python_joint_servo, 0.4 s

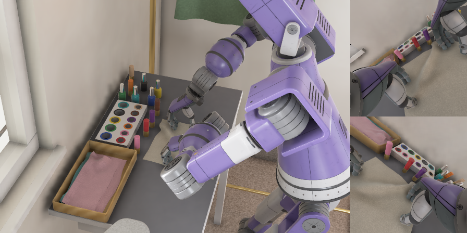R joints 64 62 -88 119 27 -61 75, 365 -213 21, -21 0 -98, 98 -1 -21, 45, tips 15 16 125, 21 76 125, 4 76 125, -12 78 121. L joints 64 17 -101 111 6 -92 101, 335 -42 15, 1 0 -100, -100 0 -1, 45, tips 15 -17 125, 21 -77 125, 4 -78 125, -13 -78 122. Torso joints 495. Base. Camera 66 1254 1281, 17 -76 -63, -97 -25 4
right.servo_j([1.115, 1.080, -1.531, 2.076, 0.478, -1.060, 1.309])
right.gripper.move(0.045)
right.move_thumb(0.015, 0.016, 0.125)
right.move_index(0.021, 0.076, 0.125)
right.move_middle(0.004, 0.076, 0.125)
right.move_ring(-0.012, 0.078, 0.121)
left.servo_j([1.125, 0.298, -1.766, 1.936, 0.109, -1.614, 1.764])
left.gripper.move(0.045)
left.move_thumb(0.015, -0.017, 0.125)
left.move_index(0.021, -0.077, 0.125)
left.move_middle(0.004, -0.078, 0.125)
left.move_ring(-0.013, -0.078, 0.122)
torso.move(0.495)
base.move(0.000, 0.000, 0.000)

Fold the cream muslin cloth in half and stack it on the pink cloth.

right.servo_j([1.121, 1.073, -1.529, 2.064, 0.488, -1.057, 1.300])
right.gripper.move(0.052)
right.move_thumb(0.016, 0.016, 0.124)
right.move_index(0.021, 0.085, 0.126)
right.move_middle(0.004, 0.079, 0.126)
left.servo_j([1.122, 0.297, -1.771, 1.925, 0.103, -1.605, 1.767])
left.gripper.move(0.046)
left.move_thumb(0.017, -0.017, 0.124)
left.move_index(0.021, -0.078, 0.126)
left.move_middle(0.005, -0.079, 0.126)
